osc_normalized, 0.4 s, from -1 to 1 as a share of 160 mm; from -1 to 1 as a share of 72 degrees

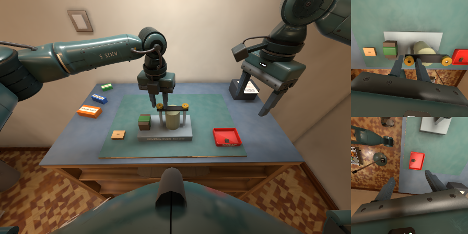R 390 -217 254, 0 1 -100, 94 34 0, 80. L 485 48 165, 0 -1 -100, -22 -98 1, 33. Base. Head -1 46. Camera 110 -2 489, 69 -2 -72, -2 -100 0

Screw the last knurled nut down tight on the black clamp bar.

[0.000, 0.000, 0.000, 0.000, 0.000, 0.000, -0.45, -0.001, 0.004, -0.002, 0.001, 0.003, 0.715, 0.40, 0.000, 0.000, 0.000, 0.000, 0.000]
